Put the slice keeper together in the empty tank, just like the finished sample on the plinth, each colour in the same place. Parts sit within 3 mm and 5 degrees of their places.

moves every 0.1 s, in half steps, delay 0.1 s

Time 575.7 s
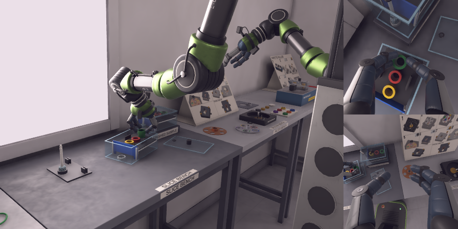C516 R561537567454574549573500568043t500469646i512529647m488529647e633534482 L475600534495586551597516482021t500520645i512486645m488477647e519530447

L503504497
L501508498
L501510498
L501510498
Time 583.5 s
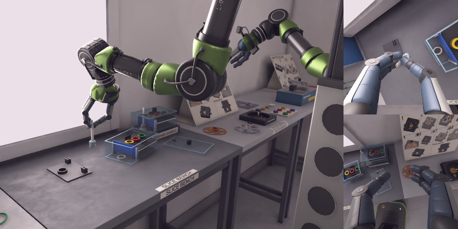C516 R561537567454574550573500568043t500469646i512529647m488529647e633534482 L440581492461592510587533536000t500508645i512495645m488490647e521532437

L591472563500502500500
L581484558
L557512537
L530534519500500500500
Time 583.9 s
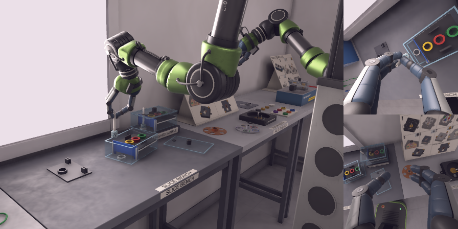C516 R561537567454574550573500568043t500469646i512529647m488529647e633534482 L456576504460591510587534535000t500508645i512495645m488490647e528533436

L512536505
hold
hold
hold
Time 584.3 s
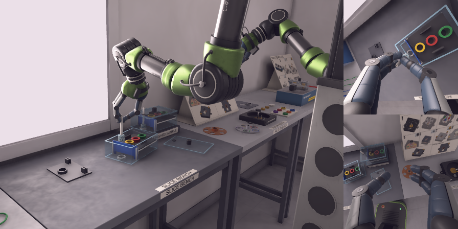C516 R560537567454574549573500568043t500469646i512529647m488529647e633534482 L460581506460591509587534535000t500508645i512495645m488490647e529533436

hold
L502500499
L501508502498500499500
L501528502
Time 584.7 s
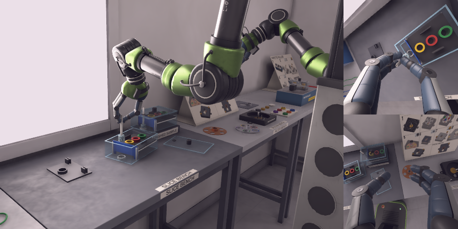C516 R561537567454574549573500568043t500469646i512529647m488529647e633534482 L460581506460591510587534535000t500508645i512495645m488490647e529533436

L501548502
L502562499
L502564499
L501546498
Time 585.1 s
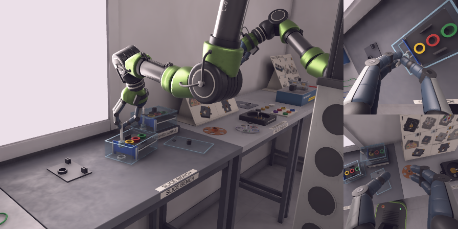C516 R561537567454574549573500568043t500469646i512529647m488529647e633534482 L460588507461592508587534535000t500508645i512495645m488490647e529533436

hold
hold
hold
hold
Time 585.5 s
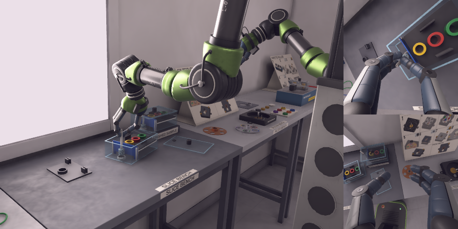C516 R561537567454574549573500568043t500469646i512529647m488529647e633534482 L460594507461592509587534535000t500508645i512495645m488490647e529533436

hold
hold
L502500499
L502502499498500501500
L499506498
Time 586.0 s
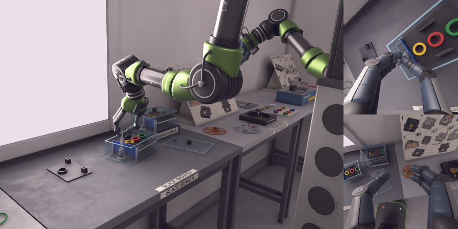C516 R561537567454574549573500568043t500469646i512529647m488529647e633534482 L460594507461592509587534535000t500508645i512495645m488490647e529533436

L499510498
L499512498
L502512499
L502510499
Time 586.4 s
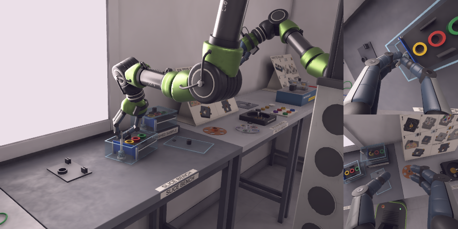C516 R561537567454574549573500568043t500469646i512529647m488529647e633534482 L460596507461592508587534534000t500508645i512495645m488490647e528533436

L502510499t500496499m500508497
hold
L501504498
hold
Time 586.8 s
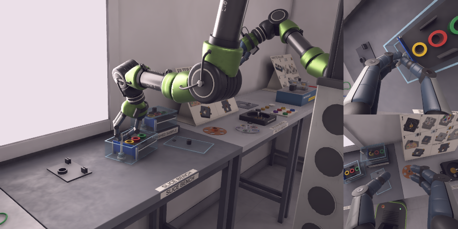C516 R561537567454574549573500568043t500469646i512529647m488529647e633534482 L460598507461592508587534534000t500508646i512495645m488491647e528533437

L501500498
hold
Lt500497499m500506498
Lt500499499m500502499
L500498500t500501500i500499500m500499500
Lt500502500i500497500m500498500
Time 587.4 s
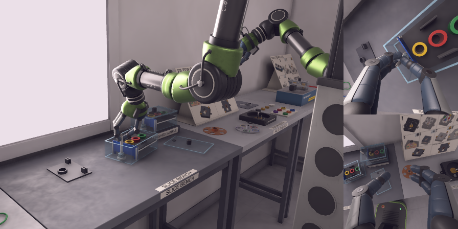C516 R561537567454574549573500568043t500469646i512529647m488529647e633534482 L460598507461592508587534534000t500508646i512495645m488490648e528533437

Lt500504500i500496500m500497500
L501498498t500505500i500495500m500496500
L501492498t500508500i500494501m500495499
L504462499t500505500i500495501m500497499
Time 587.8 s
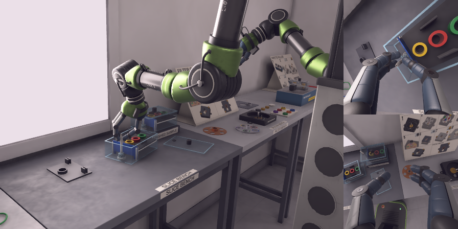C516 R561537567454574549573500568043t500469646i512529647m488529647e633534482 L460598507461592508587534534007t500512646i512491645m488486648e528533437

L509432502502504499500i500495501
L528432513506510498500t500509500i500489501m500492500
L552452526510518499500m500492500
L577484542514528498500
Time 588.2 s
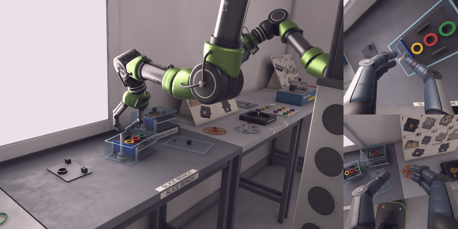C516 R560537567454574549573500568043t500469646i512529647m488529647e633534482 L462589508462592511589533532021t500520646i512482646m488481647e529533436

L594504550518534497500i500496500
L603516556520538497500
L606520557520538499500
L606522557522538498500
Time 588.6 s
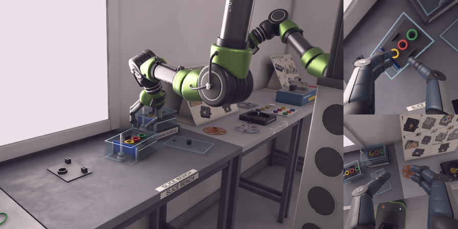C516 R561537567454574549573500568043t500469646i512529647m488529647e633534482 L481590519467590530594530514031t500525646i512477646m488476647e535534431

L606522557522540498500
L606522557522540496500
L606522557522540496500
L606522559522540496500
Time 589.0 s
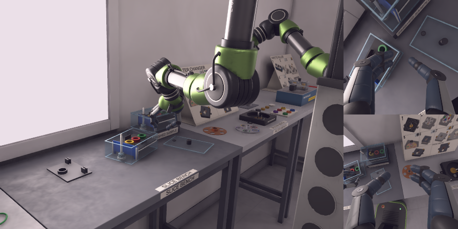C516 R561537567454574549573500568043t500469646i512529647m488529647e633534482 L497593528476586545596528498031t500525646i512476646m488476647e537534429

L606524557520538497500
L602524558520538497500
L594526552520536497500
L570538540516526498500
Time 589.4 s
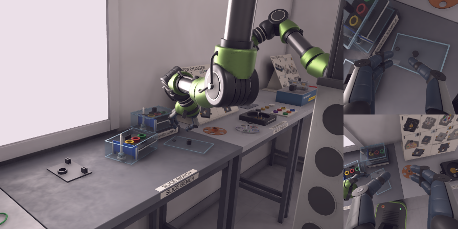C516 R561537567454574549573500568043t500469646i512529647m488529647e633534482 L515597539489580559594528479031t500525646i512476646m488476647e537534430

L543548522510516499500
L519538510
hold
hold
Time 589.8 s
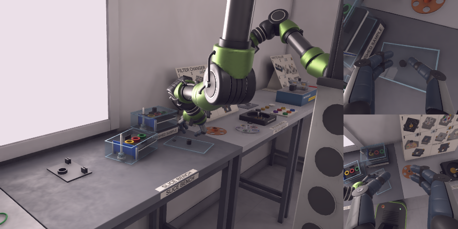C516 R561537567454574549573500568043t500469646i512529647m488529647e633534482 L523604544495576564591530472031t500525646i512476646m488476647e536534433

L499500498
hold
L499502498499500498500
L497514497498502494500
L495528497497502490500
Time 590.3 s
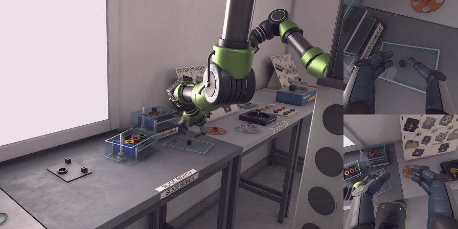C516 R561537567454574549573500568043t500469646i512529647m488529647e633534482 L523605544496576564592529472031t500525646i512476646m488476647e536534434

L495538497497500490500
L498538499498500494500t500495500i500504500m500505500
L499528498t500494500i500505500
Lt500494500m500505500
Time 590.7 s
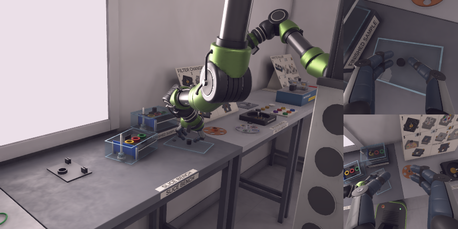C516 R561537567454574549573500568043t500469646i512529647m488529647e633534482 L522611543500577563593524471028t500523646i512478646m488478647e534534437

L501504498t500494500i500505500m500506500
Lt500494500i500505500m500506500
Lt500494500i500505500m500506500
Lt500499499i500505500m500501499
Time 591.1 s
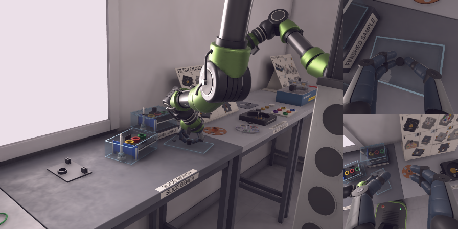C516 R561537567454574549573500568043t500469646i512529647m488529647e633534482 L522612543500577563593524471015t500516646i512484647m488484647e534533438

Li500505500
Lt500496499i500501500m500503499
Lt500492498i500502499m500506499
Lt500489497i500503498m500509498
Lt500489496i500505498m500511497
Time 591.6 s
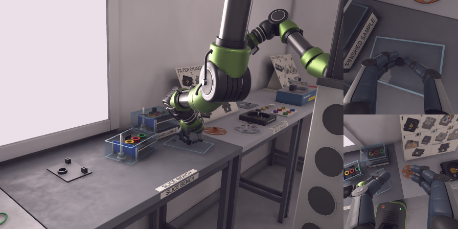C516 R561537567454574549573500568043t500469646i512529647m488529647e633534482 L522612543500577563593524471012t500515646i512488646m488483647e534533438

L499498498i500504498m500512496
L499498496m500513496
hold
hold
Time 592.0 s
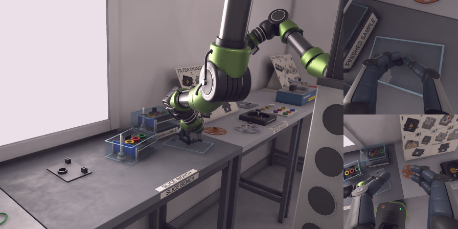C516 R561537567454574549573500568043t500469646i512529647m488529647e633534482 L522612543500577563593524471008t500513645i512492644m488483648e534533438

hold
L499458498
L499416498
L499386498
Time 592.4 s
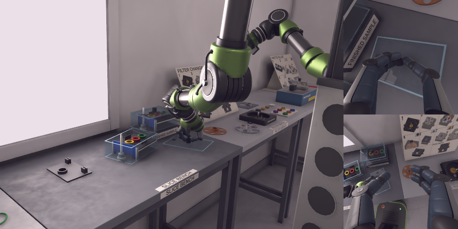C516 R561537567454574549573500568043t500469646i512529647m488529647e633534482 L522609543500577563593524471008t500512645i512492644m488482648e534534437

L497382497500496500500
L490392494500490500500
L479408489500480500500
L465426484501470502500t500492497m500514495
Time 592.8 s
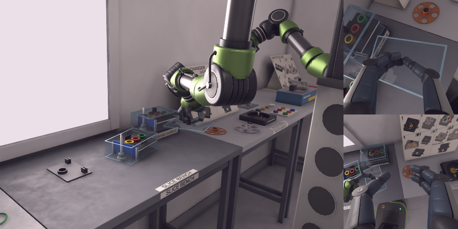C516 R561537567454574549573500568043t500469646i512529647m488529647e633534482 L521589543497578563594524474008t500512645i512492644m488482648e536534432

L453444477499458502500
L437464473499446502500
L427480467499436502500
L419490465501432502500
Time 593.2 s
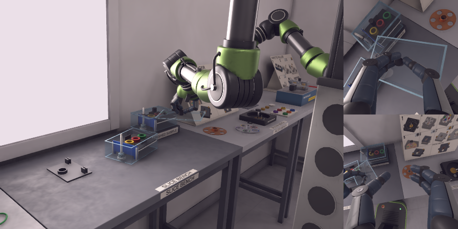C516 R561537567454574549573500568043t500469646i512529647m488529647e633534482 L511580539480578559597525499008t500512645i512492644m488482648e538534427

L416492464501428504500
L414494464499428504500
L414494464499426504500
L414496464499426504500
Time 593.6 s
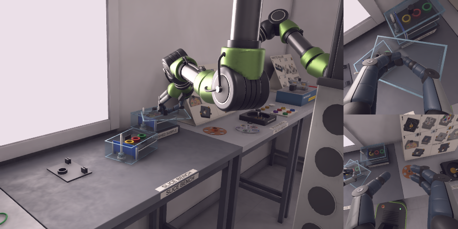C516 R561537567454574549573500568043t500469646i512529647m488529647e633534482 L496579533456578545588526540008t500512645i512492644m488482648e540534422

L415494466499426504500
L415494466499428504500
L415494466499428504500
L417500468499430504500
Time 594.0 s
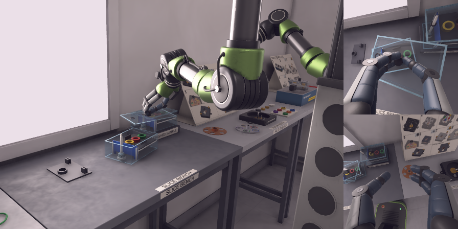C516 R561537567454574549573500568043t500469646i512529647m488529647e633534482 L480579526440577521562528573008t500512645i512492644m488482648e540534423

L425506472499436504500t500493497m500515494
L447528479499456502500
L470542487501474502500
L490538492
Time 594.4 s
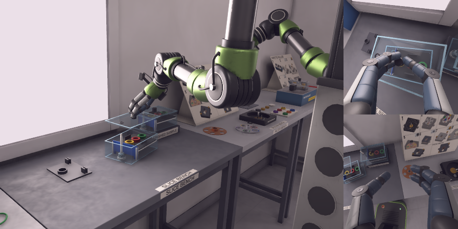C516 R561537567454574549573500568043t500469646i512529647m488529647e633534482 L468582521436577499534529589008t500512645i512492644m488483648e537534428

L497520497
hold
hold
hold
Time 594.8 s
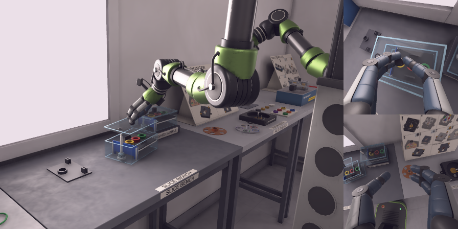C516 R561537567454574549573500568043t500469646i512529647m488529647e633534482 L467585521436576497531529591008t500513645i512492644m488483648e537534429

L501502502498496499500
L501508504497494497500
L503522503495494495500
L502534501495498495500
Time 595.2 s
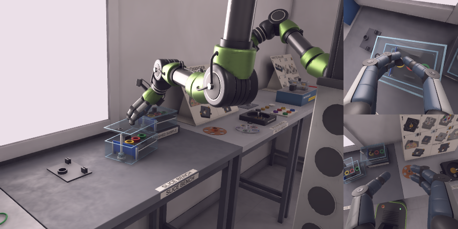C516 R561537567454574549573500568043t500469646i512529647m488529647e633534482 L467586521436577495529530591008t500513645i512492644m488483648e536534430

L502542499495500495500
L501540498495500497500
L501526498
hold
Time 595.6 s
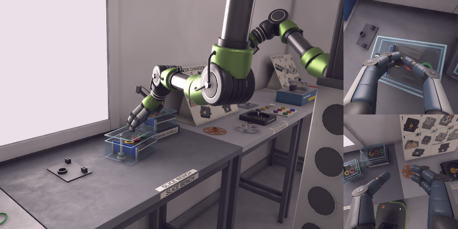C516 R561537567454574549573500568043t500469646i512529647m488529647e633534482 L467594521438578492529532590008t500513645i512492644m488483648e535534433

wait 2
L501500498
L501504498499500498500
L501508498
L501506502
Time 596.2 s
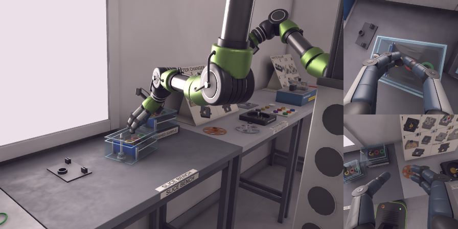C516 R561537567454574549573500568043t500469646i512529647m488529647e633534482 L468595521439578492529533590008t500513645i512492644m488483648e535534433

L501504504
L501504502502500501500
L502506499505500503500
L503508497505500503500t500493498m500515494
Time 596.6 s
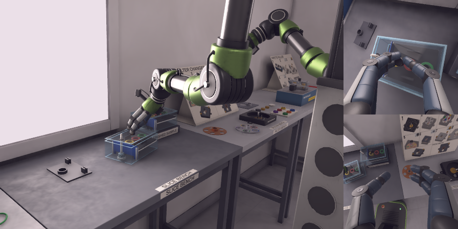C516 R561537567454574549573500568043t500469646i512529647m488529647e633534482 L467596522439579492529533590008t500513645i512492644m488483648e535534434

L503506497505500503500
L501504498
L501502498502500501500
hold
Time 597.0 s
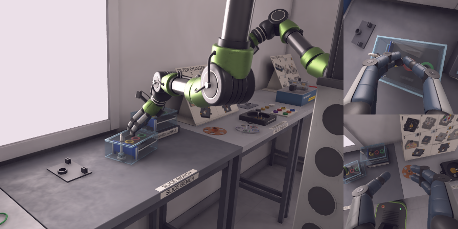C516 R561537567454574549573500568043t500469646i512529647m488529647e633534482 L468597522438578494529531591008t500513646i512492644m488483648e535534433

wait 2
Lt500497499m500508497
L501498498t500501500m500501500
Lt500502500i500498500m500498500
Lt500503500i500497500m500497500
Lt500504500i500495501m500496500
L499496498t500510500i500491501m500493499
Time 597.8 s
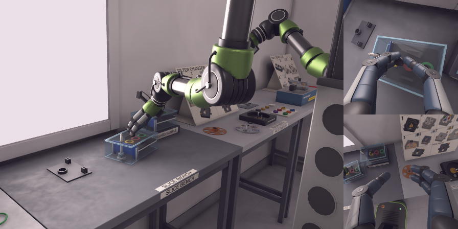C516 R561537567454574549573500568043t500469646i512529647m488529647e633534482 L468597522437578494529530591011t500514645i512491644m488481648e535534432

L501478498t500511500i500490502m500496499
L507456494t500508500i500493501m500501499
L527442483t500510500i500488502m500495500
L550436469t500515500i500481501m500487500
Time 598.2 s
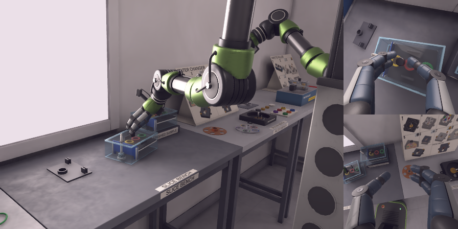C516 R561537567454574549573500568043t500469646i512529647m488529647e633534482 L468594521438578494529530591028t500524645i512482645m488476647e536534432

L566436458i500482501m500485500
L570434453
L570436453
L567440456
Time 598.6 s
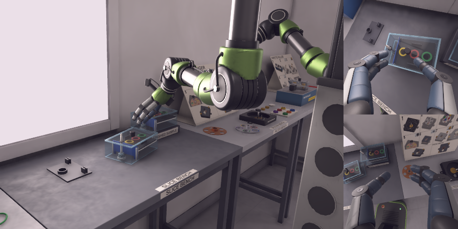C516 R561537567454574549573500568043t500469646i512529647m488529647e633534482 L478583515438578494529530591057t500538645i512464647m488464647e540534422

L548458469
hold
hold
hold
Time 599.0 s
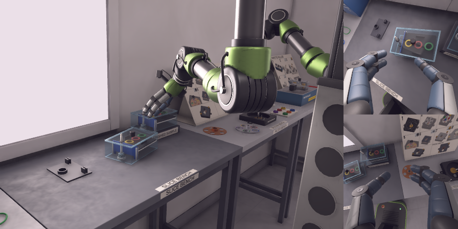C516 R561537567454574549573500568043t500469646i512529647m488529647e633534482 L487575510437578494529530591059t500539645i512463647m488462647e542533414

hold
hold
L501498498
hold
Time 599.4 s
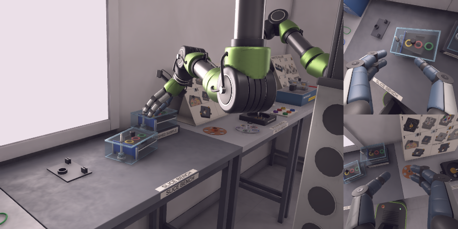C516 R561537567454574549573500568043t500469646i512529647m488529647e633534482 L487575510437578494529530591059t500539645i512463647m488462647e542533414

hold
hold
hold
hold
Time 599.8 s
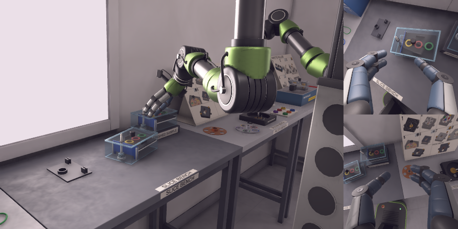C516 R561537567454574549573500568043t500469646i512529647m488529647e633534482 L487575509437578494529530591059t500539645i512463647m488462647e542533415

hold
hold
hold
hold
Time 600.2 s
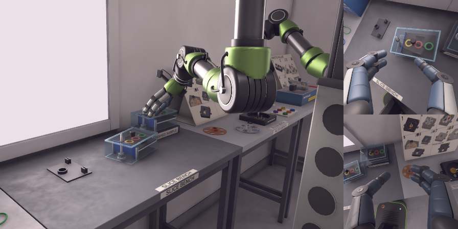C516 R561537567454574549573500568043t500469646i512529647m488529647e633534482 L487575510437578494529530591059t500539645i512463647m488462647e542533415

done
